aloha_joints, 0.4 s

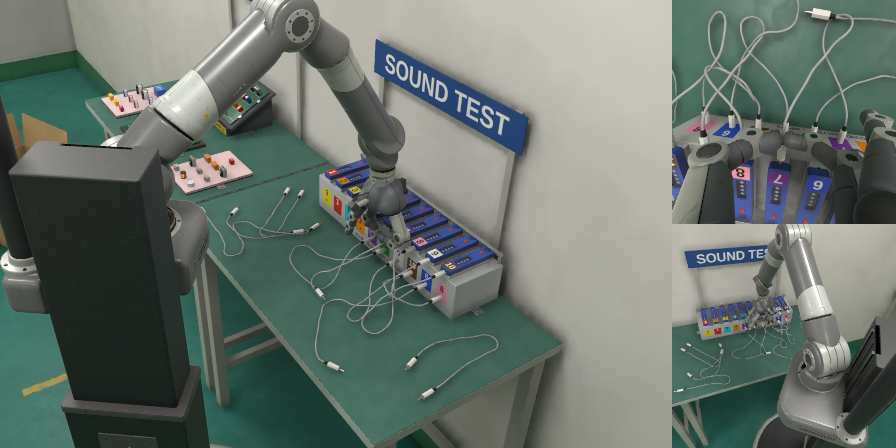R joints 51 49 2 99 -21 36 -90, 411 -449 914, -4 -8 -100, 75 66 -9, 0, tips 0 -14 158, 30 105 171, 0 9 160, -30 105 172. Torso joints 889. Base. Camera -973 -443 1912, 82 7 -57, 9 -100 1
[0.885, 0.852, 0.027, 1.726, -0.373, 0.625, -1.573, 0.00, 0.000, -0.014, 0.158, 0.030, 0.105, 0.171, 0.000, 0.009, 0.160, -0.030, 0.105, 0.172, 0.889, 0.000, 0.000, 0.000]

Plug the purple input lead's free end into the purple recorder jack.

[0.899, 0.849, 0.043, 1.723, -0.383, 0.597, -1.606, 0.00, 0.000, -0.012, 0.157, 0.030, 0.101, 0.173, 0.000, 0.004, 0.157, -0.030, 0.102, 0.173, 0.889, 0.000, 0.000, 0.000]
